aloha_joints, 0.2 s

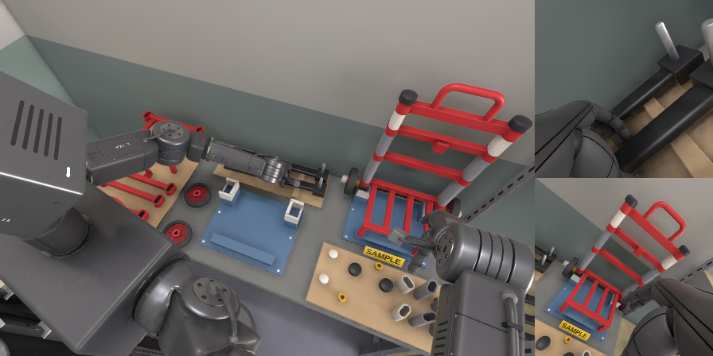R joints 44 121 -32 117 111 -57 9, 376 -456 409, 0 0 -100, 100 0 0, 81, tips 13 -11 103, 20 89 104, 5 90 105, -8 33 56, -18 33 50. L joints 69 -3 -103 57 37 -65 97, 592 -68 31, 2 -5 -100, -97 -25 0, 40, tips 13 -13 105, 20 -66 105, 5 -66 105, -8 -34 56, -18 -32 50. Torso joints 694. Base. Camera 71 -330 890, 47 31 -83, 54 -84 0
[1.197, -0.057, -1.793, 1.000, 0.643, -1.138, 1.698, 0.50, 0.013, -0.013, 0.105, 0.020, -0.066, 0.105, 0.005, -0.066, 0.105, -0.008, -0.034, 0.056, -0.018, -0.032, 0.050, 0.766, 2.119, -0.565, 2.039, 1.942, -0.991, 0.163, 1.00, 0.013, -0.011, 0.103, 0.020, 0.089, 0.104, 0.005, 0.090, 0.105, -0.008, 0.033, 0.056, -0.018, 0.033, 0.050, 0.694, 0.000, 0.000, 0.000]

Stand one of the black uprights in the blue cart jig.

[1.179, -0.055, -1.764, 0.998, 0.617, -1.147, 1.684, 0.40, 0.013, -0.018, 0.105, 0.020, -0.061, 0.105, 0.005, -0.061, 0.105, -0.008, -0.034, 0.056, -0.018, -0.032, 0.051, 0.766, 2.119, -0.563, 2.039, 1.943, -0.992, 0.163, 1.00, 0.013, -0.010, 0.103, 0.019, 0.089, 0.104, 0.005, 0.090, 0.105, -0.008, 0.034, 0.056, -0.018, 0.033, 0.051, 0.693, 0.000, 0.000, 0.000]
